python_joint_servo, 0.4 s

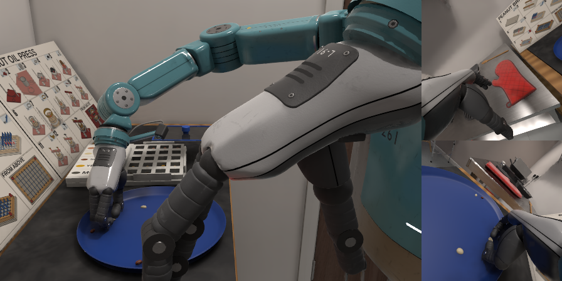R joints 89 44 -100 77 119 -43 -53, 567 -191 12, 2 5 -100, 35 93 5, 4, tips 18 33 106, 18 60 107, 6 43 74. L joints 78 56 -41 132 66 -106 60, 446 244 237, 0 0 -100, -100 0 0, 96, tips 15 12 123, 21 -106 124, 4 -106 125. Torso joints 280. Base. Camera 517 422 391, -20 -92 -35, -98 21 0
right.servo_j([1.555, 0.766, -1.738, 1.347, 2.080, -0.754, -0.928])
right.gripper.move(0.004)
right.move_thumb(0.018, 0.033, 0.106)
right.move_index(0.018, 0.060, 0.107)
right.move_middle(0.006, 0.043, 0.074)
left.servo_j([1.356, 0.973, -0.715, 2.308, 1.152, -1.852, 1.042])
left.gripper.move(0.096)
left.move_thumb(0.015, 0.012, 0.123)
left.move_index(0.021, -0.106, 0.124)
left.move_middle(0.004, -0.106, 0.125)
torso.move(0.280)
base.move(0.000, 0.000, 0.000)

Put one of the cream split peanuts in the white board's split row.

right.servo_j([1.552, 0.765, -1.739, 1.346, 2.080, -0.751, -0.927])
right.gripper.move(0.000)
right.move_thumb(0.018, 0.038, 0.106)
right.move_index(0.019, 0.053, 0.108)
